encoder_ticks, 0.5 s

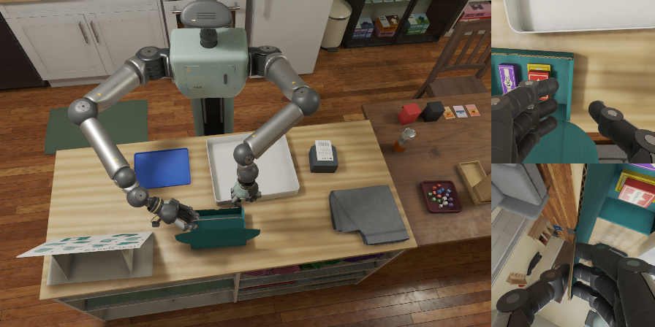R joints 101 43 -115 85 -15 29 -41, 692 -79 255, 28 80 -54, -89 -1 -46, 0, tips 0 -9 145, 23 9 147, 0 6 146, -23 4 145. L joints 114 20 -116 88 -73 22 66, 581 121 209, 1 1 -100, 0 100 1, 31, tips 0 25 145, 23 -23 146, 0 -24 147, -23 -24 147. Torso joints 763. Base. Camera 1190 21 1584, -49 7 -87, 7 100 4
3199,2536,739,3020,1874,2381,1579,0,0,-9,145,23,9,147,0,6,146,-23,4,145,3340,2276,724,3049,1217,2295,2801,31,0,25,145,23,-23,146,0,-24,147,-23,-24,147,763,0,0,2048

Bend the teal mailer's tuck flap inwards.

3143,2609,726,3142,2026,2204,1374,0,0,12,133,23,-6,141,0,-5,140,-23,-1,142,3340,2275,724,3046,1217,2297,2799,31,0,26,145,23,-23,146,0,-23,147,-23,-24,147,762,0,0,2048
